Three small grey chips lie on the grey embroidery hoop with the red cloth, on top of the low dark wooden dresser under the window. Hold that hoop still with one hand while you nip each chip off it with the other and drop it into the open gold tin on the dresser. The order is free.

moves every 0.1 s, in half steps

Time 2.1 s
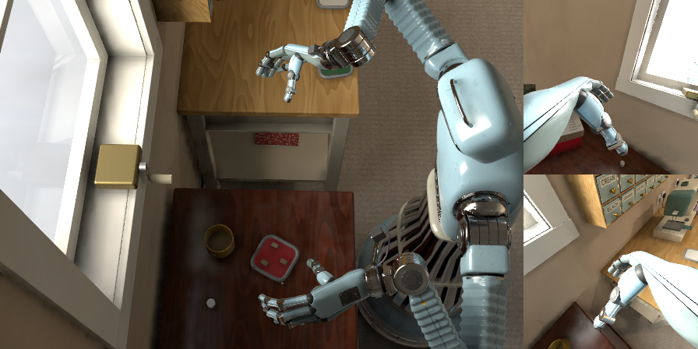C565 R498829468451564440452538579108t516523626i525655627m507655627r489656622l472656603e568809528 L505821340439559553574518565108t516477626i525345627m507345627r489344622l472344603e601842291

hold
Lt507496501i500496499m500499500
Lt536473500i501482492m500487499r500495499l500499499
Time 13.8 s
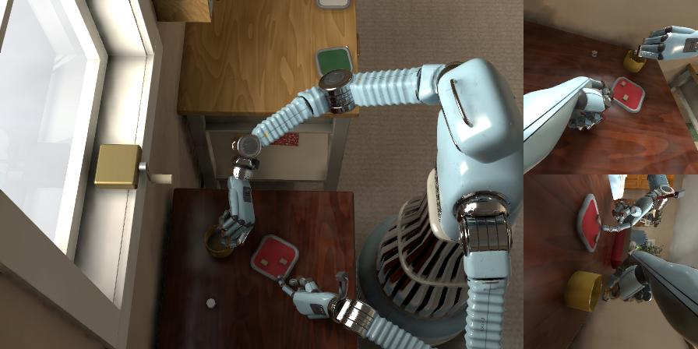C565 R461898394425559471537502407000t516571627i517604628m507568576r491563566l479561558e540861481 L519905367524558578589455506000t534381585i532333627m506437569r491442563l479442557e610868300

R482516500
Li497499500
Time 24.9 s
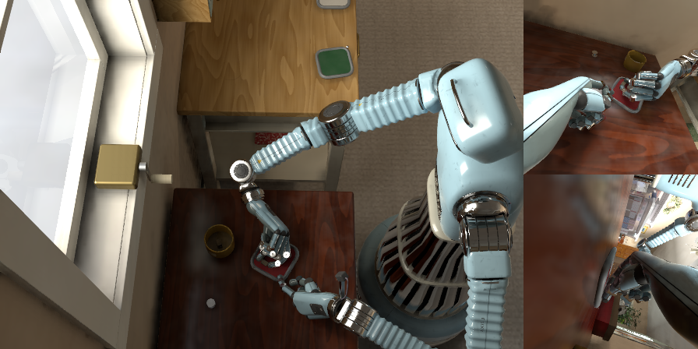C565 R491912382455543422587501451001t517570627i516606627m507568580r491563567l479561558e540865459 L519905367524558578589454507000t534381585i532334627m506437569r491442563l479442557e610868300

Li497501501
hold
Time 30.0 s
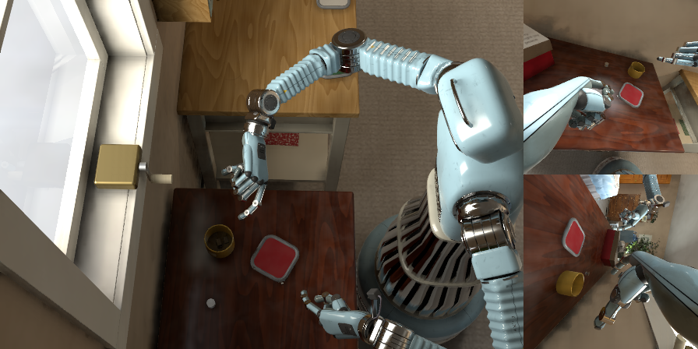C565 R471875415424558473534501406072t516523626i516655627m507569582r491563571l479560562e548851507 L533880350524557578588453507000t534381585i532334627m506437569r491442563l479442557e627854295

hold
hold
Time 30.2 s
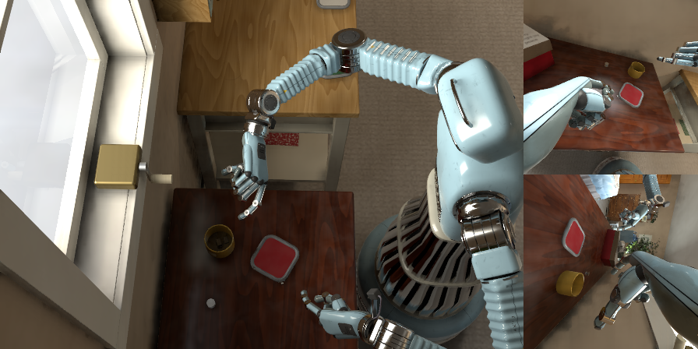C565 R471875415424558473534501406072t516523626i516655627m507569582r491563571l479560562e548851507 L533880350524557578588453507000t534381585i532334627m506437569r491442563l479442557e627854295

done
